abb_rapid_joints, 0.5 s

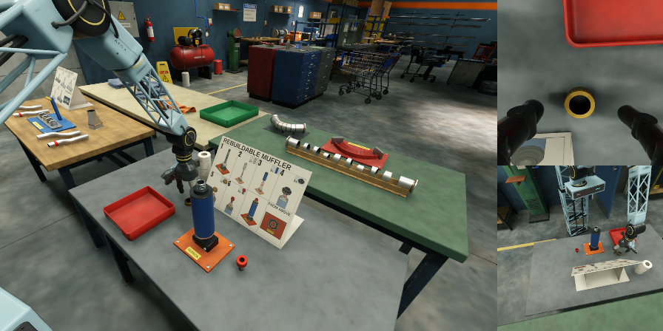R joints -12 56 -9 96 15 30 -74, 751 64 51, -1 0 -100, 38 93 0, 87, tips 0 -55 181, 30 123 159, 0 55 183, -30 123 158. Torso joints 584. Base. Camera 136 -439 702, 79 30 -54, 38 -92 4
MoveAbsJ [-11.7,56.0,-8.8,95.5,14.6,30.3,-74.0], vmax, fine, tool0;
g_MoveTo 86.9;
Set_thumb [0.0,-55.0,180.8];
Set_index [30.3,122.7,158.9];
Set_middle [0.0,55.2,182.7];
Set_ring [-30.3,123.2,158.4];
Set_torso [584.1];
Set_base [0.0,0.0,0.0];

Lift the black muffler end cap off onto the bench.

g_MoveTo 152.3;
Set_thumb [0.0,-93.7,175.4];
Set_index [30.3,125.7,156.6];
Set_middle [0.0,90.2,177.7];
Set_ring [-30.3,125.3,156.3];
Set_base [-0.2,0.0,0.0];
